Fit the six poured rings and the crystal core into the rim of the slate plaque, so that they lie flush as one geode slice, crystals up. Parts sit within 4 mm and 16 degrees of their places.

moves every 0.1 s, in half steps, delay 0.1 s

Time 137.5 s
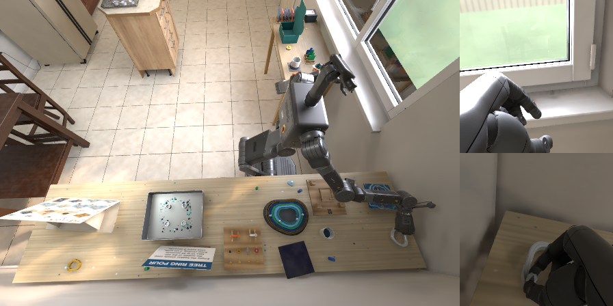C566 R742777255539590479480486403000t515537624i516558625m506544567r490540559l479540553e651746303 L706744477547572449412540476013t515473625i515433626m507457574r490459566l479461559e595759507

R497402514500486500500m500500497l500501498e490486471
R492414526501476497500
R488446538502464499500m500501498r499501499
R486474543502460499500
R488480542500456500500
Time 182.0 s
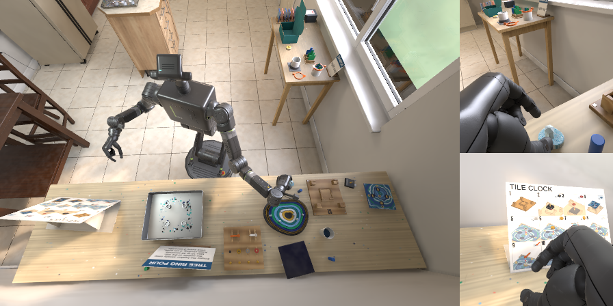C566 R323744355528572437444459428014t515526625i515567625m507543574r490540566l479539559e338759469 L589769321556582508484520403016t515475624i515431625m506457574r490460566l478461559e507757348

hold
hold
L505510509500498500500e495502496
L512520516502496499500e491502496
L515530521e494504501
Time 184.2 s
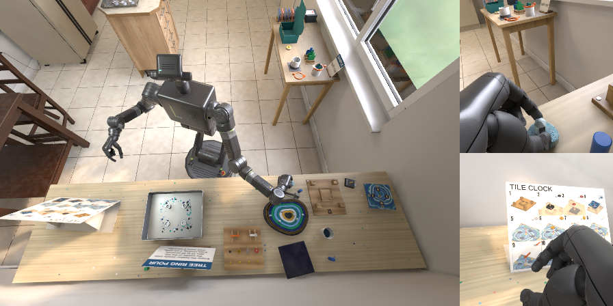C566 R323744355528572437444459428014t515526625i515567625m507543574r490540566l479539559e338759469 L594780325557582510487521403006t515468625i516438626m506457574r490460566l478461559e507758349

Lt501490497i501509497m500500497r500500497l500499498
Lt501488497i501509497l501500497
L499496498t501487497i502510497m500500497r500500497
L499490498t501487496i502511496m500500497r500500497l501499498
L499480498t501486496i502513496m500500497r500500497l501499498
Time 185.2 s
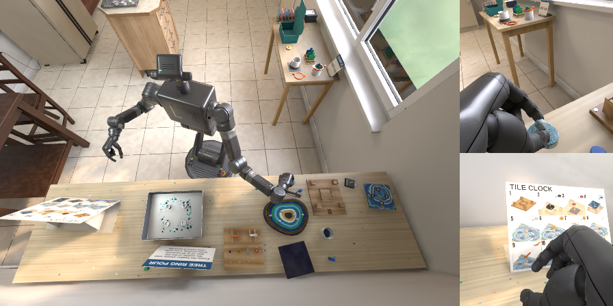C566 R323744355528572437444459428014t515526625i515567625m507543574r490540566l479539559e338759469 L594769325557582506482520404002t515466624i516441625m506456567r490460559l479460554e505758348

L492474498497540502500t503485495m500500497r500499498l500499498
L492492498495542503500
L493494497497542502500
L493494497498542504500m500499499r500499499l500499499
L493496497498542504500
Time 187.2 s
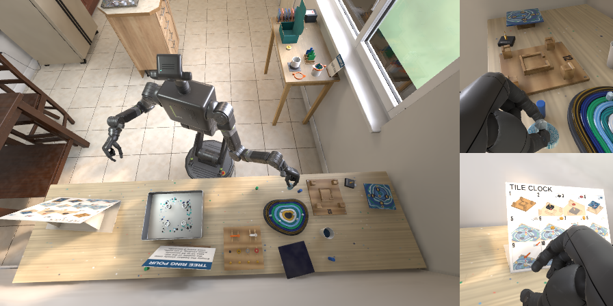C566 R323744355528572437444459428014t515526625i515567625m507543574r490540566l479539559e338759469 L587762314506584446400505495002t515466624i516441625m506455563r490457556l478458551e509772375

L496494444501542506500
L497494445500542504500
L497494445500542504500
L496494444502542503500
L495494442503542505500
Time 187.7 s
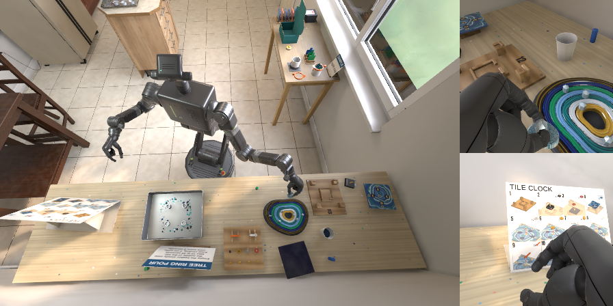C566 R323744355528572437444459428014t515526625i515567625m507543574r490540566l479539559e338759469 L586761301484585450405500530002t515466624i516441625m506455563r490457556l478458551e520767372

L496494444501542506500
L496494444501542506500
L496494444500542504500
L495492442502542503500
L494494440502542503500
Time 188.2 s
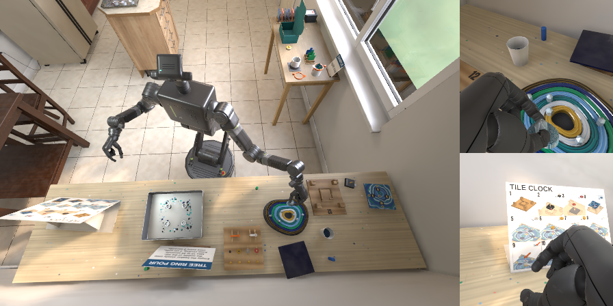C566 R323744355528572437444459428014t515526625i515567625m507543574r490540566l479539559e338759469 L585760289464585461421495561002t515466624i516441625m506455563r490457556l478458551e531757366

L494498443502540503500
L494518448500536504500
L495536456500532504500
L495544473501520502500
L497534488500508500500
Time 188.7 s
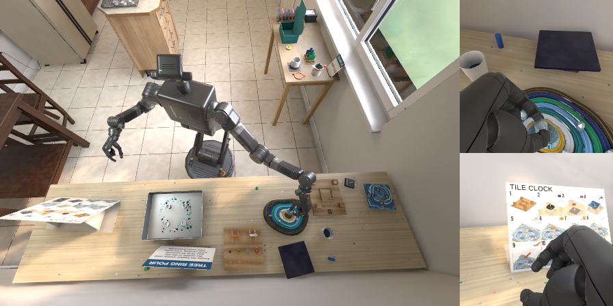C566 R323744355528572437444459428014t515526625i515567625m507543574r490540566l479539559e338759469 L584763277451584476445492583002t515466624i516441625m506455563r490457556l478458551e540744359

L498520497
Lt504485495
hold
hold
L497508499501494497500
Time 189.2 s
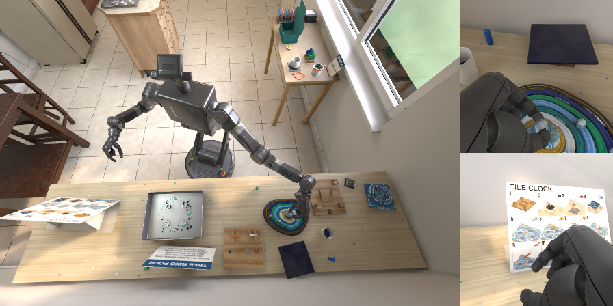C566 R323744355528572437444459428014t515526625i515567625m507543574r490540566l479539559e338759469 L584768275450583478448492585002t516466624i516441625m506455563r490457556l478458551e540743358

L497518499501490495500
L496524500500490496500
L496522498
L498522497
L500520496
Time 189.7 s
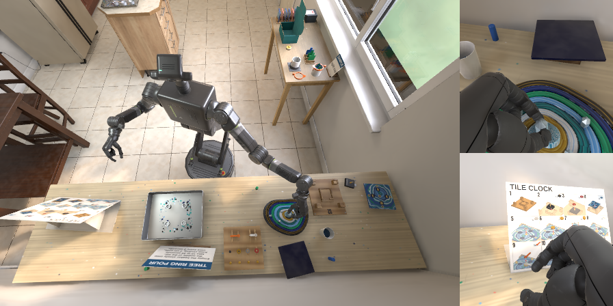C566 R323744355528572437444459428014t515526625i515567625m507543574r490540566l479539559e338759469 L584772275453584475443493582003t517466624i516441625m506455563r490457556l478458551e538746359

L499516498492500495500t501485495
L498510501485500490500
L495510503480500486500
L493512504480500486500
L495512503486500492500t499487496
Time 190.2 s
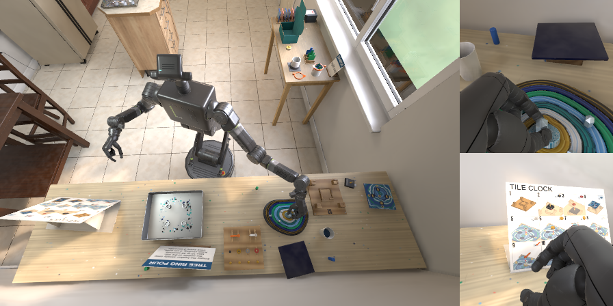C566 R323744355528572437444459428014t515526625i515567625m507543574r490540566l479539559e338759469 L584775274457584468443502582002t518465624i516440625m506455563r490457556l478458551e535750361

hold
hold
hold
L497498499t497488496i502516494
L497494499
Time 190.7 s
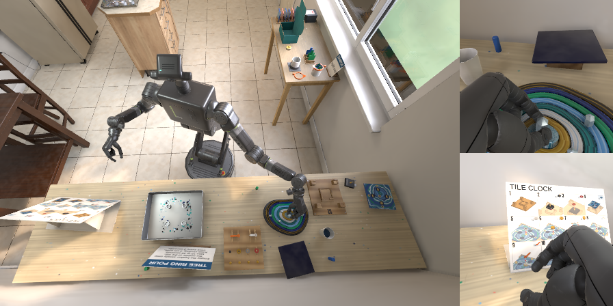C566 R323744355528572437444459428014t515526625i515567625m507543574r490540566l479539559e338759469 L584776275460584462443510582002t518464624i516440626m506455563r490457556l478458551e533753363

L497488499
L499484498
L499480498
L499480498t502486495
hold
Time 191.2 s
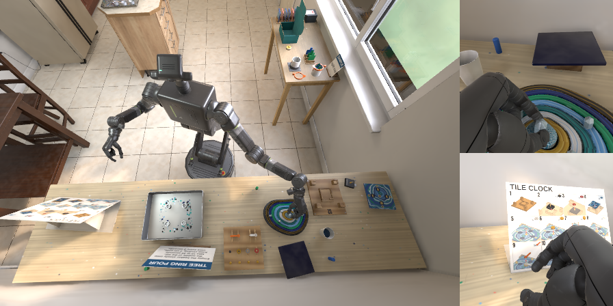C566 R323744355528572437444459428014t515526625i515567625m507543574r490540566l479539559e338759469 L584774275460584463443509582002t514465624i516441625m506455563r490457556l478458551e534753363

hold
L497498499
hold
hold
L498500501497500507500
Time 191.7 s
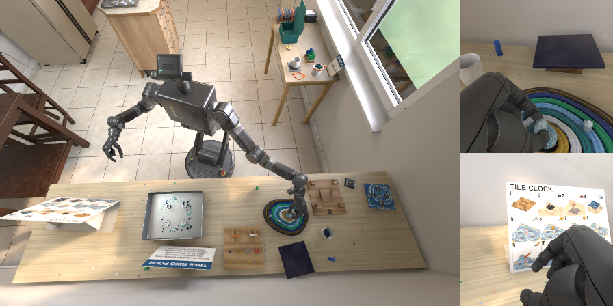C566 R323744355528572437444459428014t515526625i515567625m507543574r490540566l479539559e338759469 L584773274460584463443509582002t515465624i516441625m506455563r490457556l478458551e534753363

L498504501496500512500
L501506502495498515500
L503506501495498515500
hold
L497500499499500505500
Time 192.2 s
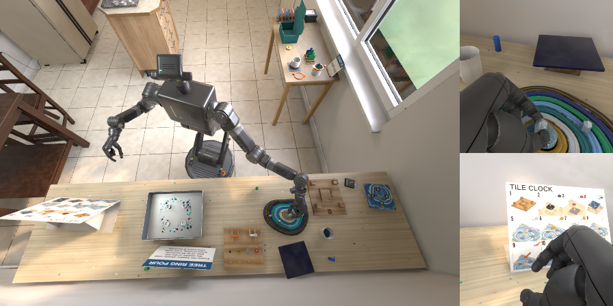C566 R323744355528572437444459428014t515526625i515567625m507543574r490540566l479539559e338759469 L584774275452578459442507581002t515465624i516441625m506455563r490457556l478458551e534752362

L497496499
hold
hold
L497500499499500498500
L498502501498502497500
L498506501
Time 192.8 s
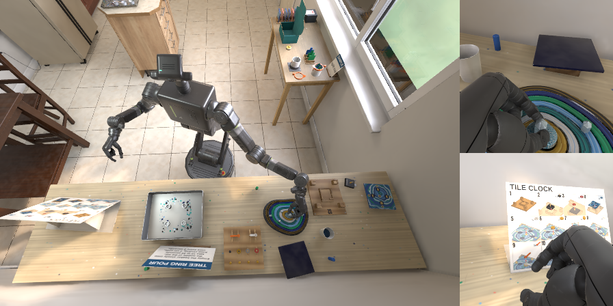C566 R323744355528572437444459428014t515526625i515567625m507543574r490540566l479539559e338759469 L584774275452577459442507581002t515465624i516441625m506455563r490457556l478458551e535752362

L500508500
L497508499501500497500
L496508498504498495500
L496506498506498491500
L496506498506498491500
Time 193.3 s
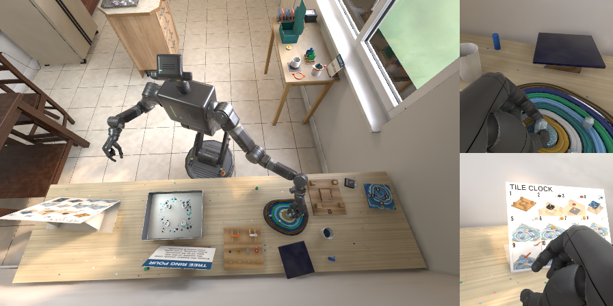C566 R323744355528572437444459428014t515526625i515567625m507543574r490540566l479539559e338759469 L584776275454579460442508581002t515465624i516441625m506455563r490457556l478458551e534753362

L497502499505500492500
hold
hold
hold
hold
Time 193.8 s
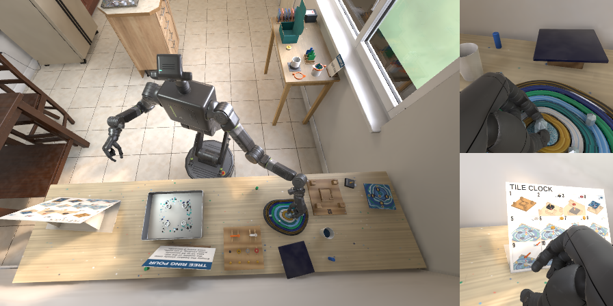C566 R323744355528572437444459428014t515526625i515567625m507543574r490540566l479539559e338759469 L584777275457582462443508581002t515465624i516441625m506455563r490457556l478458551e534753363

L495498499500504500500
L495496499499508498500
hold
hold
L497498499
hold
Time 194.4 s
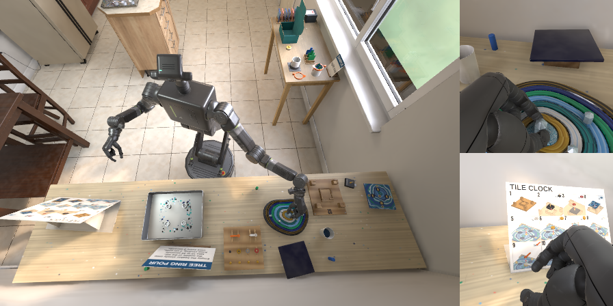C566 R323744355528572437444459428014t515526625i515567625m507543574r490540566l479539559e338759469 L584777275456582463446508583002t515465624i516441625m506455563r490457556l478458551e534752363

hold
Lt501493498i501507498
Lt500501500i500501500
Li500499500
L496498498t500501500i500498500
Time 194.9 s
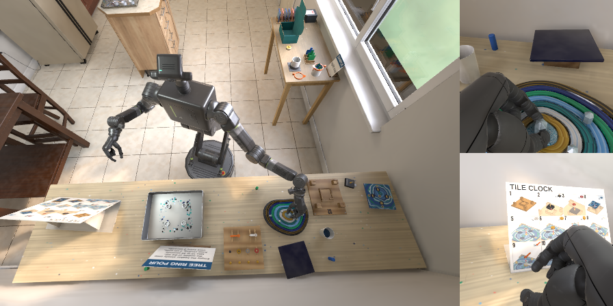C566 R323744355528572437444459428014t515526625i515567625m507543574r490540566l479539559e338759469 L584777275456582463445509583004t515467624i516440625m506455563r490457556l478458551e534752363

Lt500501500i500498500
Lt500503500i499497500
Lt500507500i499493500m500500503r500502504l501502502
Li499494500m500500505r500501504l500501503
Li500496500m500503506r500502507l501502506
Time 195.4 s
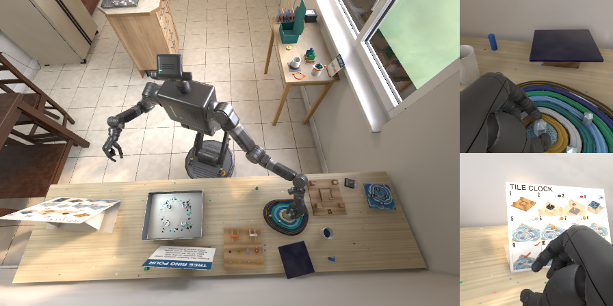C566 R323744355528572437444459428014t515526625i515567625m507543574r490540566l479539559e338759469 L584777275456582463445508583012t515471624i515434625m507456564r490458557l478459552e534752363

Lm500501506l500501503
Lm500499504r500500504l501502504
Lm500499504r500500502l501501503
Lr500500502
Lm500500502r500500502
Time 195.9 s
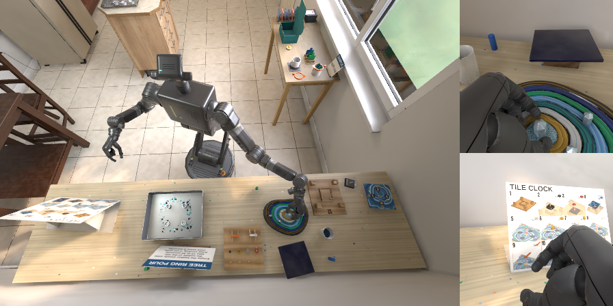C566 R323744355528572437444459428014t515526625i515567625m507543574r490540566l479539559e338759469 L584777275456582463445509583015t515474624i515432625m507457573r490459564l479461558e534752363

Lm500500502r500500502l500500501
L497496499
L501484502r500501501
L505464504
L503438517
L497416537
L484414566499500498500
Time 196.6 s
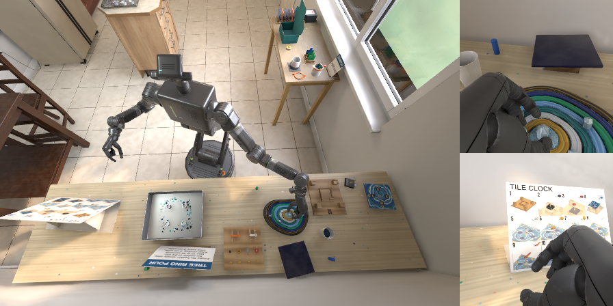C566 R323744355528572437444459428014t515526625i515567625m507543574r490540566l479539559e338759469 L584771276456582463445509583015t515474624i515432625m507457574r490460566l479461559e535752363

L469434589498502497500
L456458606498502497500
L452468613498502497500e463554555
L444468609
L433462594
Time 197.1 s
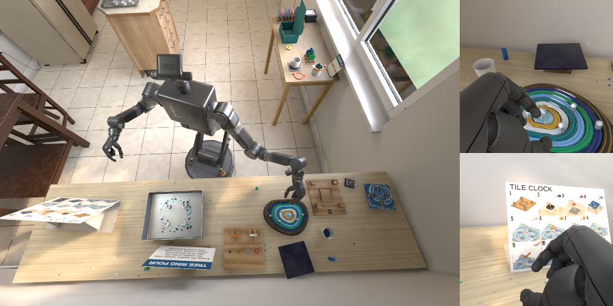C566 R323744355528572437444459428014t515526625i515567625m507543574r490540566l479539559e338759469 L578757297459582461446512583015t515474624i515432625m507457574r490460566l479461559e532761374

L423454563
L419450525503502505500
L431456497504502507500e500500504
L449468489504500507500e511496510
L470482493e513496513
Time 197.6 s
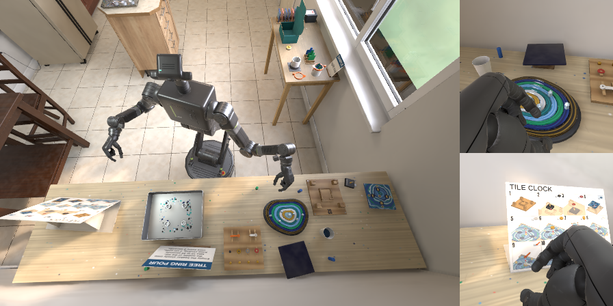C566 R323744355528572437444459428014t515526625i515567625m507543574r490540566l479539559e338759468 L560746309457582462446510583015t515474624i515432625m507457574r490460566l479461559e526766380

L485492495
hold
hold
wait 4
L501500497
hold
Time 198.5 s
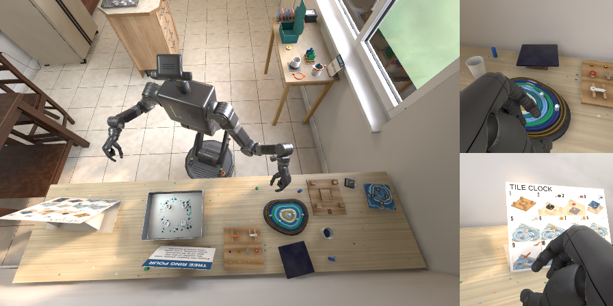C566 R323744355528572437444459428014t515526625i515567625m507543574r490540566l479539559e338759469 L557745309456582463445509583015t515474624i515432625m507457574r490460566l479461559e527766380

hold
hold
hold
hold
hold
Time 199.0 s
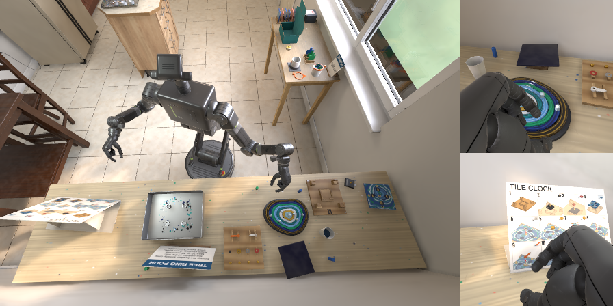C566 R323744355528572437444459428014t515526625i515567625m507543574r490540566l479539559e338759469 L558745308456582463445509583015t515474624i515432625m507457574r490460566l479461559e527766380

hold
hold
hold
hold
hold
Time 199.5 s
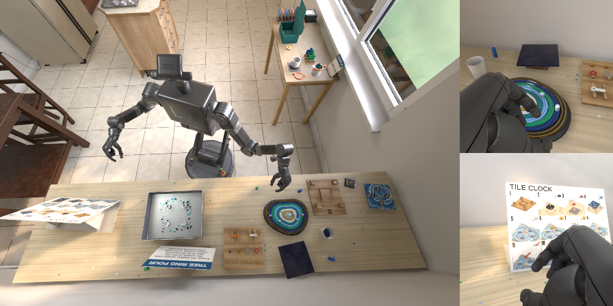C566 R323744355528572437444459428014t515526625i515567625m507543574r490540566l479539559e338759469 L558745308456582463445509583015t515474624i515432625m507457574r490460566l479461559e527766380

done
